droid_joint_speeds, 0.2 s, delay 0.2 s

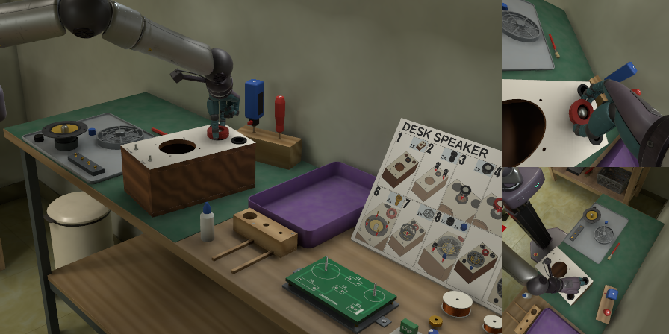R joints 57 78 50 63 -17 44 -74, 631 -234 151, 0 0 -100, 74 67 0, 51, tips 15 10 125, 24 77 125, 6 77 125, -10 40 61, -21 40 55. Torso joints 886. Base. Camera -424 -1495 821, 62 66 -43, 73 -68 1

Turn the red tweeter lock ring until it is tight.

[-1.10, -0.61, -1.48, 0.50, 0.75, -1.06, 1.71, 0.62, 0.000, 0.000, 0.000, 0.000, 0.000, 0.000, 0.000, 0.000, 0.000, 0.000, 0.000, 0.000, 0.001, -0.001, -0.007, -0.001, 0.000, 0.000, 0.00]
